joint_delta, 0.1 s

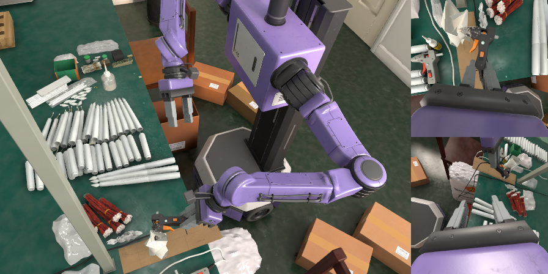R joints 136 4 60 97 -17 -30 126, 431 189 953, 10 67 -74, 85 32 41, 54. L joints 132 102 49 117 60 70 -19, 498 433 828, 56 -13 -82, -30 -95 -6, 21. Torso joints 603. Camera 630 758 1679, -27 -54 -80, -93 37 7

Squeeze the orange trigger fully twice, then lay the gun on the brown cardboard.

L493472451498419455725479
